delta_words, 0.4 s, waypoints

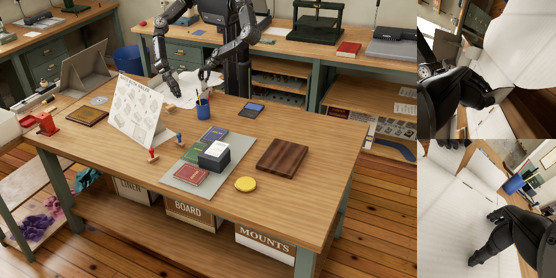R -300 1142 2129, 1 100 -1, 63 -2 -78, 81, tips 13 -11 103, 18 89 104, 4 90 104, -10 90 102, -24 88 86. L -109 1092 2185, -17 93 -33, 84 -4 -54, 8, tips 13 -28 105, 18 -48 106, 3 -49 105, -10 -47 102, -23 -50 92. Base. Camera 1155, -4 58 81, 100 7 0

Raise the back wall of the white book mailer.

R right 1 down 9 tipaway 1t500501500i499500500m499499502r500500500l501499500 L left 1 tipaway 0 close 8t500492499i500508499m500506500r500506500l500508500 B500501500
